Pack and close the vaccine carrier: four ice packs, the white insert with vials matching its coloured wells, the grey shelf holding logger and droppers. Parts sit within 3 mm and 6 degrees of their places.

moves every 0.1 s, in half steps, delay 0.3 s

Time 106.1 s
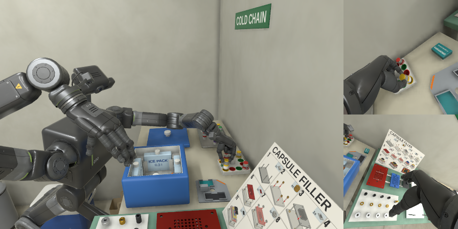C522 R459568362500600500596500472096t515488623i521606624m504606625r487607622l472604602e367550343 L556640453499600499400499498008t515469624i516439626m507455563r490457556l478458551e500617521

L495502503501500494500
L495504503
L497508502
L499516503499500498500
L499520503
L499518503t501492498i501510497
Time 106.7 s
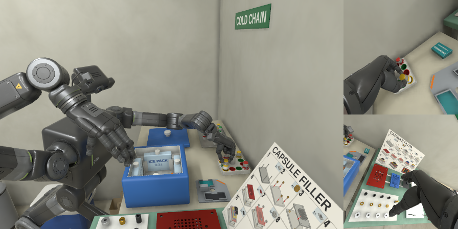C522 R459568362500600500596500472096t515488623i521606624m504606625r487607622l472604602e367550343 L555640453501600500400501499008t515469624i516439626m507455563r490457556l478458551e500618522

L498510501t500497499i500503499
L498504501t500501500i500499500
Lt500501500
Lt500502500i500498500
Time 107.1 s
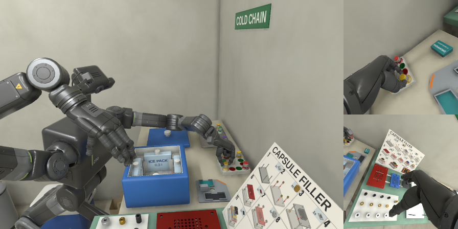C522 R459568362500600500596500472096t515488623i521606624m504606625r487607622l472604602e367550343 L555644453502600500400502499008t515469624i516439626m507455563r490457556l478458551e499620523

Lt500502500i500498500
Lt500505500i500494500m500500502r500501501l500501501
Lt500503500r500503503l500500503
Lt500501500m500502507r500502506l500501504
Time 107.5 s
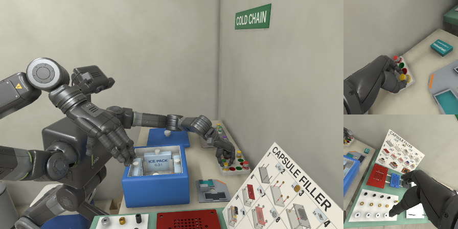C522 R458568362500600500596500472096t515488623i521606624m504606625r487607622l472604602e367550343 L555645453502600500400502499011t515471624i516437626m507455563r490457556l478458551e499621523

Lm500502508r500500505
Li500500499m500501507r500500503l501502504
Lt500501500m499499504r500500502
L499480503i500499500m500500502r500500502l501501503
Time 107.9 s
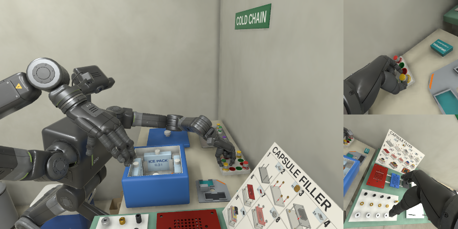C522 R459568362500600500596500472096t515488623i521606624m504606625r487607622l472604602e367550343 L555645453502600500400502499017t515475624i516431626m507456566r490460559l478459554e499621523

L499458506t500502500i499499500m500499502r500500502
L495442526r500500502l500500502
L491442557r500500502e498472543
L488452584e490476567
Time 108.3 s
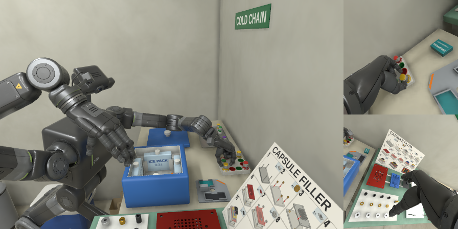C522 R459568362500600500596500472096t515488623i521606624m504606625r487607622l472604602e367550343 L555644453502600500400502499017t515475624i516431625m506457573r490460563l478461558e499620523

L487466597l501500500
L486476603499500503500
L486484603
L485490605
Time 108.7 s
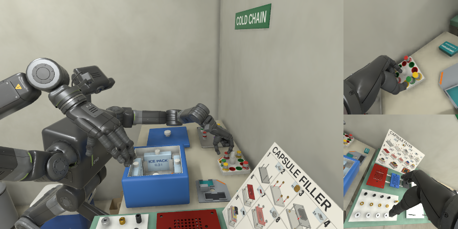C522 R458569361500600500596500472096t515488623i521606624m504606625r487607622l472604602e367550343 L554633463502600500400502499019t515476624i515430625m507456574r490460566l478461560e499615531

L485494605
L485496605
L486498603501500502500e445488578
L487502604
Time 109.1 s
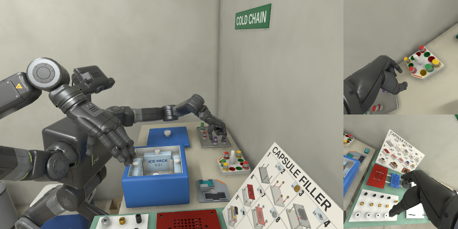C522 R459568362500600500596500472096t515488623i521606624m504606625r487607622l472604602e367550343 L551630485501600500400501499019t515476624i515430625m507456574r490460566l479461559e492615548

L486504603
L484508604
L484512604
L486516595
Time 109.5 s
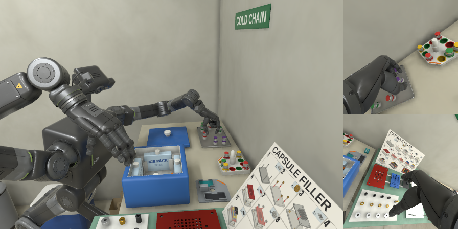C522 R459568362500600500596500472096t515488623i521606624m504606625r487607622l472604602e367550343 L548630507501600500400501499019t515476624i515430625m507456574r490460566l479461559e480613565

L488520584
L492526559501498502500
L495528534
L497522511
